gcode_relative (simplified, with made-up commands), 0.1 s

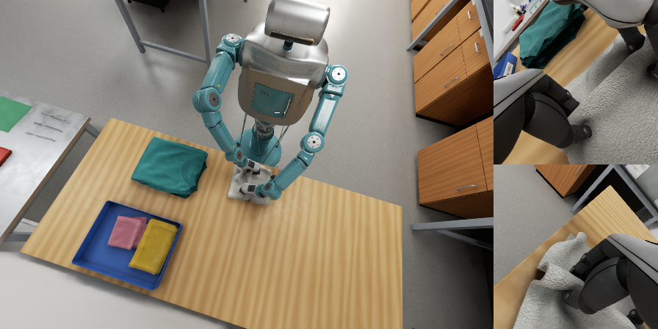R 439 17 827, 0 1 -100, -8 100 1, 8, tips 14 33 124, 20 56 125, 4 56 125. L 564 28 827, 0 -2 -100, -7 100 -2, 7, tips 15 -32 124, 21 -55 126, 4 -54 125. Base. Camera 830 26 1887, -37 -4 -93, -30 95 7

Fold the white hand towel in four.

T1 G91 G1 X-0.4 Y0.1 Z7.1 A-0.4 B-0.1 C-0.3 S0.1
T1 M100 (index) 0.3 -1.3 0.4
T2 G91 G1 X0.0 Y0.3 Z7.6 A0.2 B-0.1 C-0.2 S0.0
